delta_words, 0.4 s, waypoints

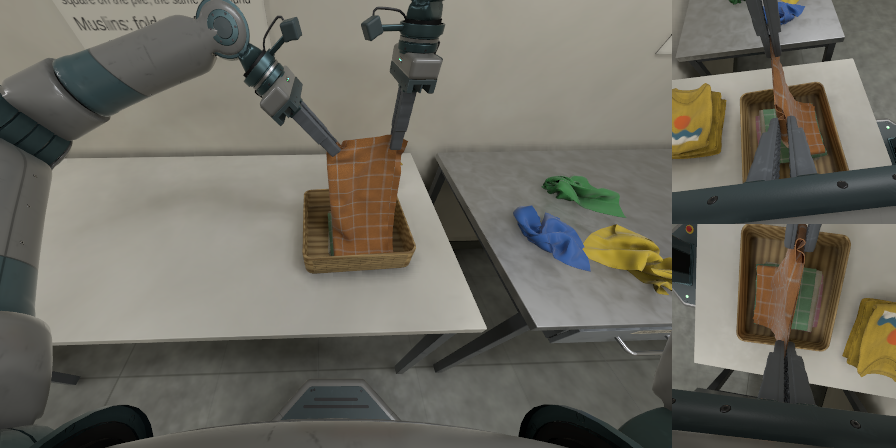R 132 266 470, -3 100 -4, -6 4 100, 2. L -6 271 461, 65 76 0, 4 -4 -100, 11. Base. Head 0 49. Camera 576, 0 75 66, 100 0 0

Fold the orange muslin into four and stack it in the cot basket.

R left 3 down 33 away 51 tipaway 2 open 1 L left 3 down 33 away 51 tipaway 1 ccw 1 close 9 B500500500 E500499
